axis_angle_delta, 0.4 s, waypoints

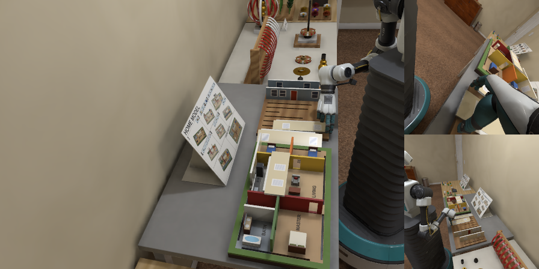R 263 -181 45, 0 -1 -100, 67 74 0, 88, tips 15 -5 124, 24 98 126, 6 98 126, -10 40 66, -21 39 59. Base. Camera 1279 723 1078, -31 -72 -62, -87 48 -12

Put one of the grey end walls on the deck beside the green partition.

position: 0.0 -0.1 -1.4; rotation: 0.95 0.31 0.00 0.5; gripper: 8.8; thumb: 0.0 0.0 0.0; index: 0.0 0.1 0.0; middle: 0.0 -0.1 0.0; little: 0.0 0.0 0.0
base: 0.0 0.0 0.0
